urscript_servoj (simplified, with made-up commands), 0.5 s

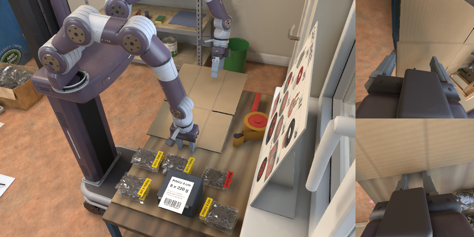R joints -6 49 35 79 18 18 -100, 456 -123 28, 0 9 -100, 100 -1 0, 39. L joints 25 59 2 95 -148 -36 127, 458 295 94, 1 -34 -94, -1 -94 34, 89. Torso joints 747. Base. Camera 743 -815 896, -30 66 -69, 93 36 -6
right: servoj([-0.1107, 0.8479, 0.6128, 1.3717, 0.3087, 0.3082, -1.7454])
right: rq_move(149)
left: servoj([0.4311, 1.0346, 0.0291, 1.6613, -2.5824, -0.6309, 2.2155])
left: rq_move(14)
set_torso([0.747])
set_base([0.000, 0.000, 0.0000])

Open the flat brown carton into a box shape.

right: servoj([0.0089, 0.7862, 0.7957, 1.2202, 0.7837, 0.4650, -2.3052])
left: servoj([0.4058, 1.0637, 0.0485, 1.6559, -2.5682, -0.5650, 2.2137])
left: rq_move(0)
set_base([0.000, 0.000, 0.0003])
